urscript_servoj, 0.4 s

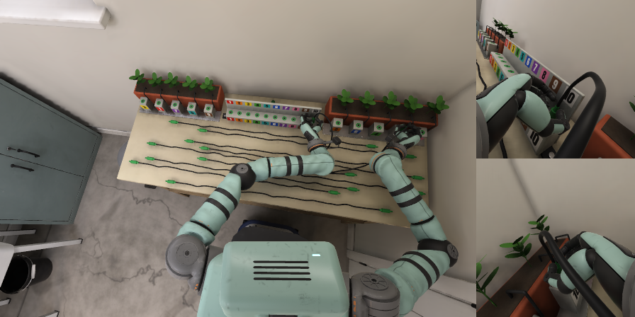R joints 36 58 -30 102 144 87 -50, 634 -404 94, 93 6 -35, 9 -99 7, 0, tips 16 31 89, 16 45 91, 6 37 58. L joints 79 0 -73 60 131 115 -45, 635 -87 75, 91 -28 -32, -32 -94 -9, 10, tips 14 -23 91, 15 -55 92, 5 -36 63. Torso joints 214. Base. Camera 195 42 940, 25 15 -96, 17 -98 -10
servoj([0.6359, 1.0147, -0.5306, 1.7847, 2.5099, 1.5181, -0.8774]) # right
rq_move(255) # right
set_thumb([0.016, 0.031, 0.089]) # right
set_index([0.016, 0.045, 0.091]) # right
set_middle([0.006, 0.037, 0.058]) # right
servoj([1.3874, 0.0000, -1.2817, 1.0449, 2.2837, 2.0131, -0.7875]) # left
rq_move(224) # left
set_thumb([0.014, -0.023, 0.091]) # left
set_index([0.015, -0.055, 0.092]) # left
set_middle([0.005, -0.036, 0.063]) # left
set_torso([0.214])
set_base([0.000, 0.000, 0.0000])

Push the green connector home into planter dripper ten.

servoj([0.6234, 0.9816, -0.5408, 1.7241, 2.4970, 1.4589, -0.8364]) # right
set_thumb([0.016, 0.043, 0.083]) # right
set_index([0.018, 0.034, 0.084]) # right
set_middle([0.006, 0.037, 0.054]) # right
servoj([1.3875, -0.0205, -1.2672, 0.9955, 2.2963, 1.9691, -0.7699]) # left
set_thumb([0.014, -0.024, 0.091]) # left
set_index([0.015, -0.056, 0.092]) # left
set_base([0.000, 0.000, -0.0001])
